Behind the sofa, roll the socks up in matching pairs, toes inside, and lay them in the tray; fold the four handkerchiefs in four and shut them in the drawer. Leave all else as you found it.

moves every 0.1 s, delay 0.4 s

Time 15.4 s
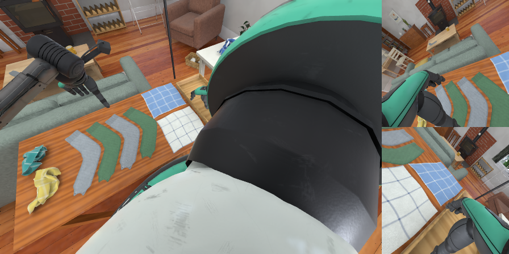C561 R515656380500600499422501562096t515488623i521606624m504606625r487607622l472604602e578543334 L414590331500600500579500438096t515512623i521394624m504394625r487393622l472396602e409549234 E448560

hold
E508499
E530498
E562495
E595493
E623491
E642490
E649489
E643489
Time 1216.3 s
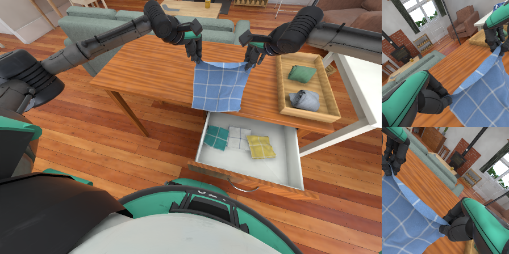C561 R551583361498599516498484599000t515541625i520552626m504547626r488547622l473549609e609533264 L505583374523597505451516414000t518457624i517446626m504454624r487453622l472451609e410547305 E515554

R503506512503500500500 L502507512502500499500
R503505512 L502506512502500499500
R502503507 L502503507
R500501502501500500500
hold
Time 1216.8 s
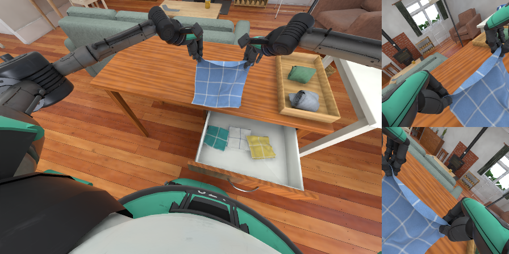C561 R552586368498598520498480598000t515541625i520552626m504547626r488547622l473549609e607534267 L506586381525597509451520415000t518457624i517446626m504454624r487453622l472451609e414549306 E515554

hold
hold
hold
hold
R503502506501500501500 L501502504500499499500
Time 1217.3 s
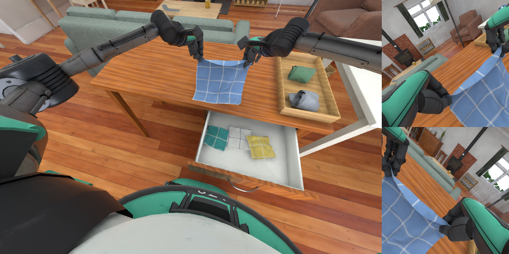C561 R553588372498597522498477597000t515541625i520552626m504547626r488547622l473549609e606536268 L507588384525596510452522415000t518457624i517446626m504454624r487453622l472451609e415550307 E515554

R506505512501499501500 L502504508501498498500
R506508514501498501500 L503506509501498498500
R505509512501498502500 L503507508501498499500
R504509510502498502500 L502507506501497499500e503501502
R504509508502498501500 L502508503501497498500
R503511505502498501500e498503501 L501509502502497498500
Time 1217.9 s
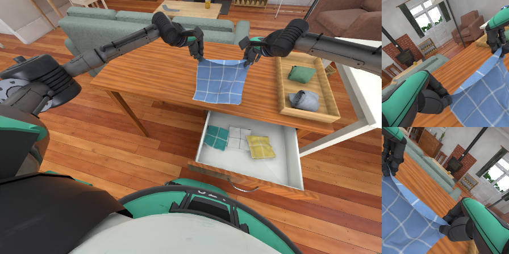C561 R554589374497597523497477597000t515541625i520552626m504547626r488547622l473549609e605537269 L507589386527596511453523415000t518457624i517446626m504454624r487453622l472451609e416551307 E515554

R502511504502498501500 L501509501502497498500
R501513502503499501500 L500511499502497499500
R501516501503500501500 L499513498503497499500
R501515501503500501500 L500513497503497499500
R500513500503500501500 L499513497503497498500
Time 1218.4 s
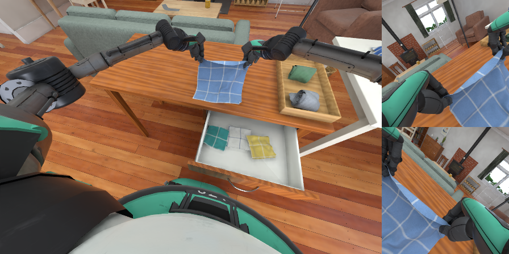C561 R556595380493596525494474596000t515541625i520551626m504547626r488547622l473549609e603539270 L509593389529595515458526413000t518457624i517446626m504454624r487453622l472451609e418552307 E515554

R499512497504500501500 L499512494504498498500
R499511494505499501500 L498511491504498498500
R498509491505499502500 L498510489504498498500
R498509488504500501500 L497509488504498499500
R497508487504500501500 L497509487505498499500
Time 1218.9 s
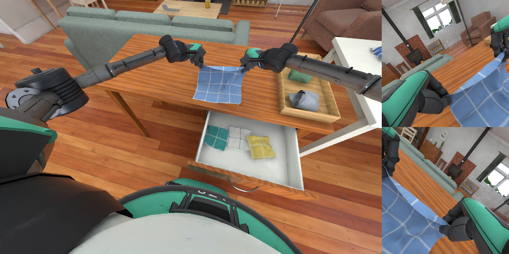C561 R556602380491595530494470595000t515541625i520551626m504547626r488547622l473549609e602544269 L509599388530593520463531412000t518457624i517446626m504454624r487453622l472451609e417557305 E515554

R498507488505500501500 L497509486505498498500
R497507488505500501500 L498508486504498498500
R497507488505500501500 L497507487504498498500
R497506488505500501500e505512488 L497507487504497498500
R497506488504500501500 L497507486505497498500e494509489
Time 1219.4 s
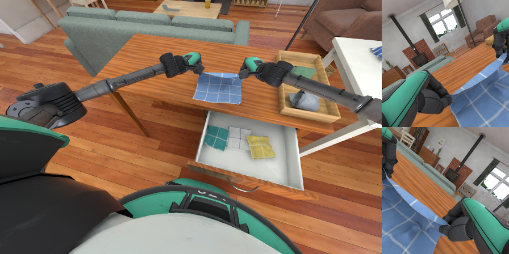C561 R555607375489592538494461592000t515541625i520551626m504547626r488547622l473549609e606552264 L507605382532590530468540414000t518457624i517446626m504454624r487453622l472451609e414563300 E515554

R497506487504501501500 L497507486505498499500e494508489
R497506487505501501500 L497506487505498499500
R497507487506501500500 L497508486505498498500
R496506487506501500500 L497507486505499498500
R496507487506502500500 L497507487505499498500
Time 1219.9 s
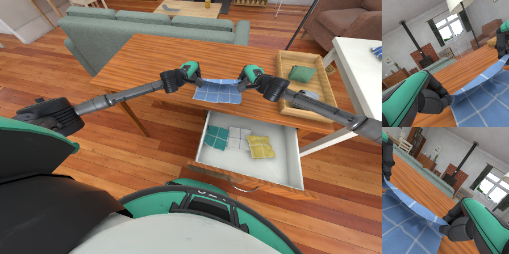C561 R554610369487588546495453588000t515541625i520551626m504547626r488547622l473549609e608559257 L506609375533586538473548416000t518457624i517446626m504454624r487453622l472451609e410569294 E515554

R497506488505502500500 L497506488505499498500
R498503492503501500500 L498504492504499499500
R499501497
hold
L500500500
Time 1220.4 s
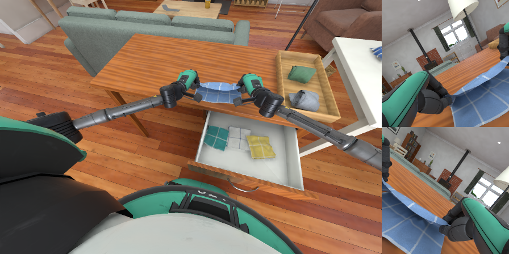C561 R552614363488583555498444583000t515541625i520551626m504547626r488547622l473549609e608567249 L504613369535581547476556420000t518457624i517446626m504454624r487453622l472451609e407575287 E515554

hold
hold
hold
L500500500
hold
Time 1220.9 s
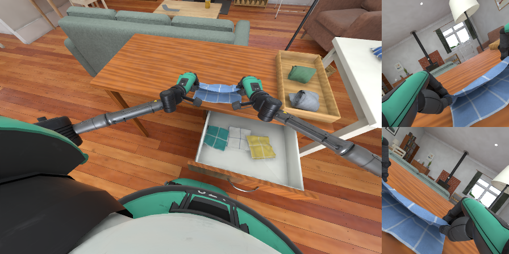C561 R552614362489582556498443582000t515541625i520551626m504547626r488547622l473549609e608570247 L504613367535580549477558422000t518457624i517446626m504454624r487453622l472451609e407577284 E515554

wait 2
R499500495503500500500 L499500496501500499500
R498501491505500501500 L497501492503499499500
R497502490505500501500 L496502490505499499500
R497501491505501500500 L497502490505499499500
R497502490505501500500 L497504490505499499500
